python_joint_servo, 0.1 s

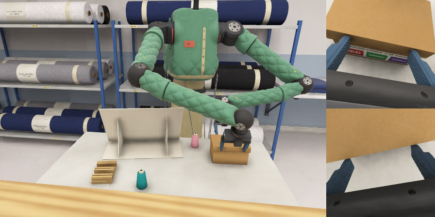R joints 72 13 -97 78 -81 83 -111, 716 114 102, -42 5 -90, 11 99 0, 96. L joints 42 50 -92 131 -16 -76 -90, 564 130 95, 81 -9 -58, -10 -99 0, 97. Torso joints 850. Base. Camera 1626 -235 653, -93 2 -36, 2 100 0
right.servo_j([1.260, 0.230, -1.697, 1.358, -1.415, 1.456, -1.934])
right.gripper.move(0.096)
left.servo_j([0.728, 0.870, -1.609, 2.279, -0.271, -1.335, -1.562])
left.gripper.move(0.097)
torso.move(0.850)
base.move(0.000, 0.000, 0.000)

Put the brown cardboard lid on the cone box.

right.servo_j([1.249, 0.226, -1.699, 1.353, -1.410, 1.454, -1.936])
left.servo_j([0.733, 0.863, -1.619, 2.259, -0.281, -1.330, -1.548])
